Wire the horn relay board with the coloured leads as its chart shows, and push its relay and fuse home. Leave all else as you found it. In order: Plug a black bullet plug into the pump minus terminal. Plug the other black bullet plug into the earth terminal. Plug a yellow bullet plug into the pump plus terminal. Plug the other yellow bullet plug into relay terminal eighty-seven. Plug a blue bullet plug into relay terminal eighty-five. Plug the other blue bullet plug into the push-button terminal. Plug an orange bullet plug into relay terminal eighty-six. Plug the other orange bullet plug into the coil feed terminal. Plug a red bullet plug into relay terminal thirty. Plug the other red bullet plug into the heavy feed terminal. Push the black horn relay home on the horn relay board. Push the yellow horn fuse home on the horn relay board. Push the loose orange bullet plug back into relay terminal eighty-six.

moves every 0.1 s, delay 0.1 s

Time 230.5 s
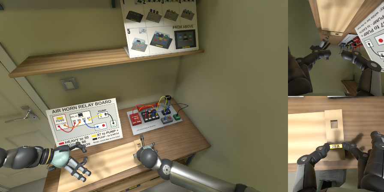C539 R496680334487586550595496531022t500479644i523582643m500519646r477586641e587632269 L427651317568567531459500591021t500521629i523397629m500482630r477398629e353567232

R511462525506500504500r500495503
R512459528506500505500
R512462532506501504500i500498500r500499500
R514466537506501503500
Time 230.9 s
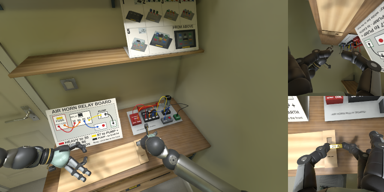C539 R500664346482581557595500530022t500479644i523580645m500519646r477582644e586633264 L427651317568567531459500591021t500521629i523397629m500482630r477398629e353567232

R516471541505500502500i500498500r500499500e464513488
R518475544505500502500e460510496
R519478546505501502500r500496501
R519479546504501501500
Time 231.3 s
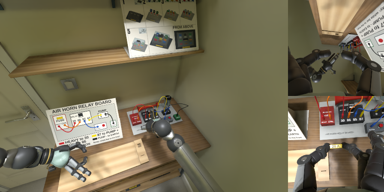C539 R507652365480576562595501530022t500479644i523577645m500519646r477581644e570639259 L427651317568567531459500591021t500521629i523397629m500482630r477398629e353567232

R516480546504500501500
R512480548504500501500
R504485549
R497488551e491482548
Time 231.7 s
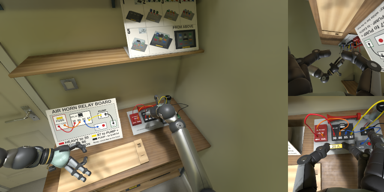C539 R512645383478572566595501531022t500479644i523577645m500519646r477578644e555638268 L427651317568567531459500591021t500521629i523397629m500482630r477398629e353567232

R490493550500501500500
R484497549499501500500
R478500546498501499500
R472505539496500499500
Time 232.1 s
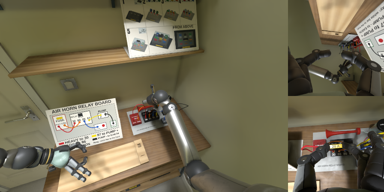C539 R506643408479573565595501530022t500479644i523577645m500519646r477578644e550629288 L427651317568567531459500591021t500521629i523397629m500482630r477398629e353567232

R466515521495500499500
R460523504494500498500
R460528491493501497500
R461530486493501497500
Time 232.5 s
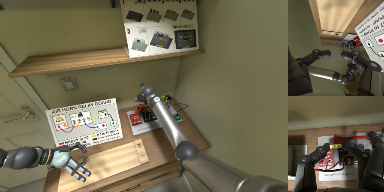C539 R490651415481579558595501531022t500479644i523577645m500519646r477578644e543619301 L427651317568567531459500591021t500521629i523397629m500482630r477398629e353567231

R471532487494500497500e485489507
R482533491496500497500
R493536493497500497500
R499534494498500497500
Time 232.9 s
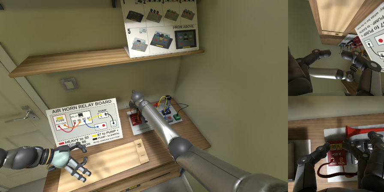C539 R479665411486585551595498530022t500479644i523577645m500519646r477578644e536615304 L427651317568567531459500591021t500521629i523397629m500482630r477398629e353567232

R502529495498500497500
R502523496
R502512497
R502503498500500500500
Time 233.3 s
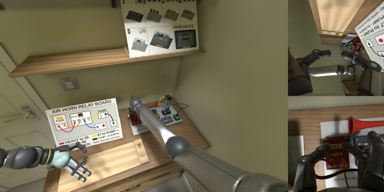C539 R479677409489586549595495530022t500479644i523577645m500519646r477578644e533613305 L427650317568567531459500591021t500521629i523397629m500482630r477398629e353567232

hold
hold
R502501501500499500500
R502503503500498500500
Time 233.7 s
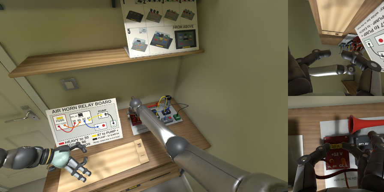C539 R479678409489587549595495530022t500479644i523577645m500519646r477578644e533613305 L427650317568567531459500591021t500521629i523397629m500482630r477398629e353567232

R501504503
R501504501500499500500
R502503500
R502502499
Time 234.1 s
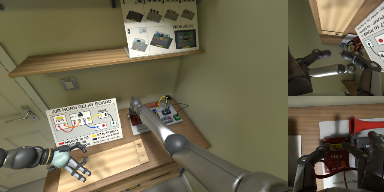C539 R479680411488587548595495532022t500479644i523577645m500519646r477578644e532611306 L427651317568567531459500591021t500521629i523397629m500482630r477398629e353567231

R502503499
R502503499
R502502499
R501502499
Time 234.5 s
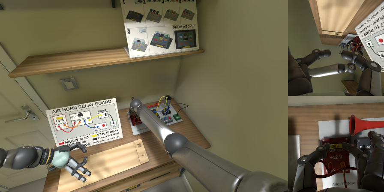C539 R479681411488587548595495532022t500479644i523577645m500519646r477578644e531610307 L427650317568567531459500591021t500521629i523397629m500482630r477398629e353567231

R501501499
hold
R502500498
hold
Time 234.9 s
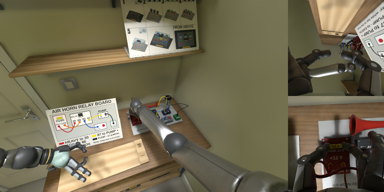C539 R479682411488587548595495532022t500479644i523577645m500519646r477578644e531610307 L427650317568567531459500591021t500521629i523397629m500482630r477398629e353567232

hold
R502503498
R502505498
R502507498
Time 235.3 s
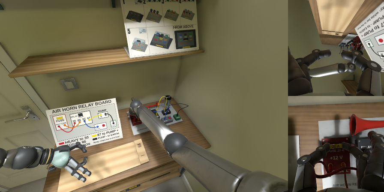C539 R479682411488587548595495532022t500479644i523577645m500519646r477578644e531610307 L427650317568567531459500591021t500521629i523397629m500482630r477398629e353567232

R503508498
R503508498
R503510497
R503511497
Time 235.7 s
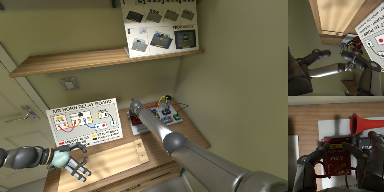C539 R479683412488586549595495532022t500479644i523577645m500519646r477578644e530609308 L427651317568567531459500591021t500521629i523397629m500482630r477398629e353567232

R503511497
R503512497
R503511497
hold
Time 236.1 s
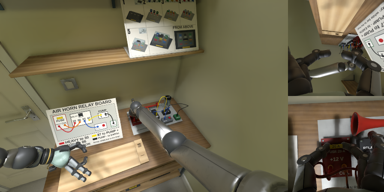C539 R478685412488586549595495532022t500480643i523577645m500519646r477578644e529608309 L427651318568567531459500591021t500521629i523397629m500482630r477398629e353567233

R504510496499499500500
hold
hold
R503511496499500500500
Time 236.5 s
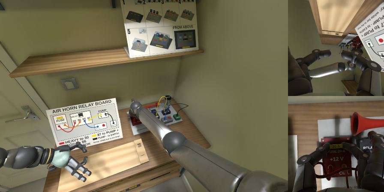C539 R478685412488586549595495532022t500480643i523577645m500519646r477579644e530608309 L427651318568567531459500591021t500521629i523397629m500482630r477398629e353567233

R503512496
hold
R504512496
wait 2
R503508498
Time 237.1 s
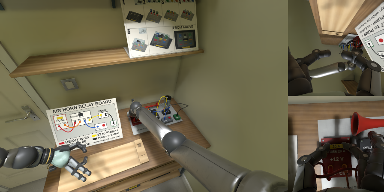C539 R478685412488586550595495532022t500480643i523577645m500520646r477579644e529608309 L427651318568567531459500591021t500521629i523397629m500482630r477398629e353567233

R503503498
R503500498
R503498499
R503497498
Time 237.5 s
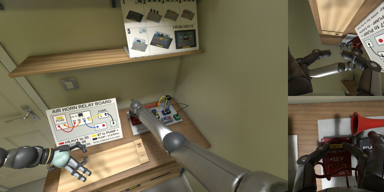C539 R479684411488587548595495532022t500480643i523577645m500519646r477579644e530609308 L427651317568567531459500591021t500521629i523397629m500482630r477398629e353567232

hold
hold
R502499499t500529486i500501500
Rt500521491i500507497m500465481r500506498
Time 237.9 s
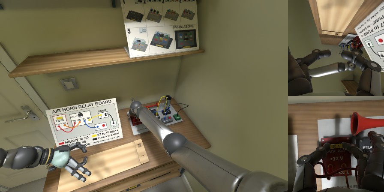C539 R479684411488587548595495532022t500480643i523577645m500519646r477578644e531609307 L427650317568567531459500591021t500521629i523397629m500482630r477398629e353567231

Rt500505498i500518490m500488495r500517491
R502498498t500494501i500518489m500506500r500516491
R503490496t500492501i500518488m500509500r500517488
R504480491t500492502i500512491m500509501r500515488
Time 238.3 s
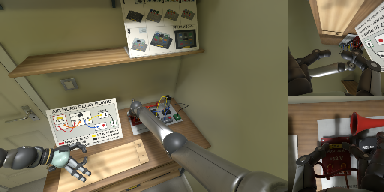C539 R479684411488587548595495532027t500476644i523593636m500521646r477593637e531609307 L427650317568567531459500591021t500521629i523397629m500482630r477398629e353567231

R506472483i500507495m500506501r500513489e519520487
R508468475t500495501m500502501r500509491
R509464471502500501500t500499500
R509462469503500502500t500501500m500499500
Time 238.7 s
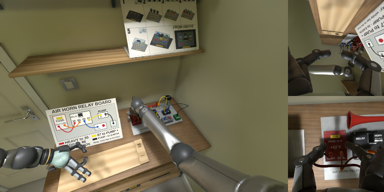C539 R481671403488586549595495532041t500469646i523603629m500528647r477606626e538619300 L427650317568567531459500591021t500521629i523397629m500482630r477398629e353567231

R509460466505500504500
R510460465507501505500i500501499
R513462463508501505500r500504496
R517466463507501505500r500504496
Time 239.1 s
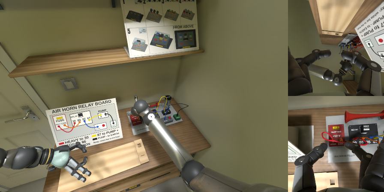C539 R485654389483581557595498531039t500470645i523602630m500527647r477603629e548629288 L427650317568567531459500591021t500521629i523397629m500482630r477398629e353567232

R522472463506501503500r500507493
R525477462506501501500r500513488
R528480460506502500500r500523480
R530487461505502498500r500510490
